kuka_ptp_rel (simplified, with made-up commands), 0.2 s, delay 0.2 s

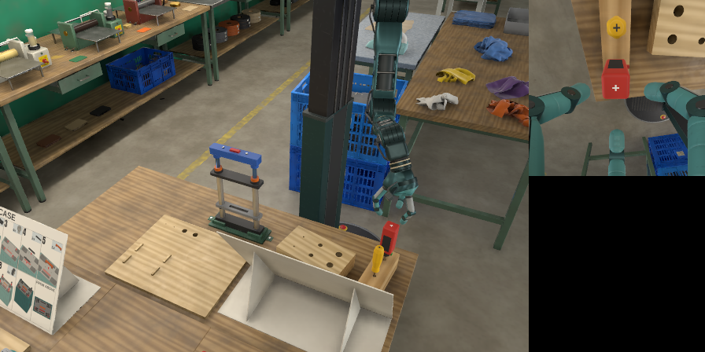R joints 61 21 88 20 -76 148, 342 -393 283, -1 0 -100, -88 47 1, 66, tips 0 -41 153, 36 21 153, -35 20 152. Torso joints 832. Base. Camera 648 -1447 1166, -49 64 -59, 80 60 -2

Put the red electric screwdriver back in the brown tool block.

PTP_REL {A1 0.00, A2 -0.03, A3 0.06, A4 0.00, A5 -0.02, A6 0.01}
GRIP(66.4)
